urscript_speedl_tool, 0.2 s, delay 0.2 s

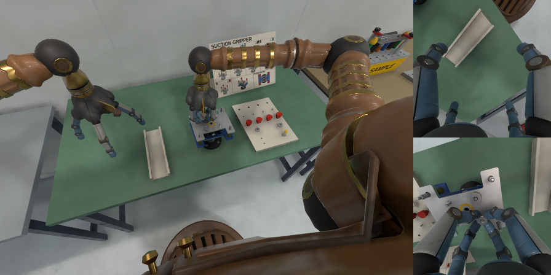R -17 610 514, 0 100 0, -75 0 66, 18, tips 0 -19 178, 19 0 178, 0 19 178, -19 0 178. L -353 525 390, 0 100 0, 30 0 -95, 195, tips 0 110 179, 110 0 179, 0 -110 179, -109 0 179. Camera 770, 0 83 55, 100 0 0

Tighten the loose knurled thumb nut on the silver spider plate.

speedl(in_tool([0.000, 0.000, 0.000, -0.05, 0.00, 0.65]), a=5) # right
rq_move(250) # right
set_thumb([0.000, 0.000, 0.000]) # right
set_index([0.000, 0.000, 0.000]) # right
set_middle([0.000, 0.000, 0.000]) # right
set_ring([0.000, 0.000, 0.000]) # right
speedl(in_tool([0.000, 0.000, 0.000, 0.00, 0.00, 0.00]), a=5) # left
rq_move(0) # left
set_thumb([0.000, 0.000, 0.000]) # left
set_index([0.000, 0.000, 0.000]) # left
set_middle([0.000, 0.000, 0.000]) # left
set_ring([0.000, 0.000, 0.000]) # left
